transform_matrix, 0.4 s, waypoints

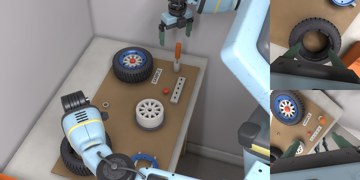R 596 -268 242, 1 1 -100, -42 -91 -1, 110. L 622 252 97, -1 1 -100, -53 85 1, 94. Base. Camera 43 627 1078, 45 -51 -74, -78 -63 -4
right matrix: 0.908 -0.419 0.006 0.596 -0.419 -0.908 0.010 -0.268 0.002 -0.011 -1.000 0.242; gripper: 0.110
left matrix: -0.850 -0.527 -0.011 0.622 -0.527 0.850 0.006 0.252 0.007 0.011 -1.000 0.097; gripper: 0.094
base: 0.000 0.000 0.000

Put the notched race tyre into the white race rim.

right matrix: 0.908 -0.419 0.006 0.596 -0.419 -0.908 0.010 -0.268 0.002 -0.011 -1.000 0.243
left matrix: -0.850 -0.527 -0.005 0.622 -0.527 0.850 0.007 0.253 0.001 0.009 -1.000 0.088; gripper: 0.109
